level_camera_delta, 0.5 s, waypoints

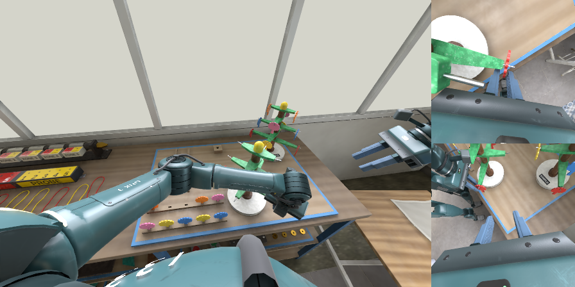R 459 332 312, -56 82 16, 27 0 96, 42. L 228 511 248, 15 97 21, 80 0 -61, 16. Base. Camera 617, 0 64 77, 100 0 0

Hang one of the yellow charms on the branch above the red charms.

R500501500 L486454490500499499500 B500500500
